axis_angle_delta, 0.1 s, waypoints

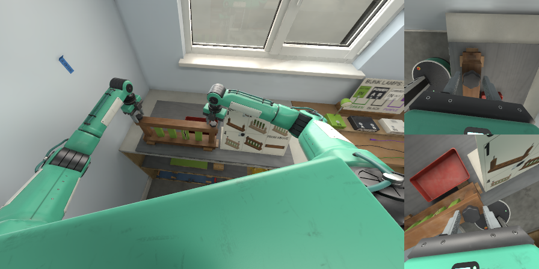R 566 -183 1019, 0 0 -100, -63 -78 0, 54. L 715 227 1019, 0 0 -100, 87 -48 -1, 54. Base. Camera 125 -16 1625, 53 -12 -84, -22 -97 0

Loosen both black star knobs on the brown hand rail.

right position: 0.0 0.0 0.0; rotation: 0.00 0.00 -1.00 15.4
left position: 0.0 0.1 0.1; rotation: -0.03 -0.01 -1.00 15.5
base: 0.0 0.0 0.0
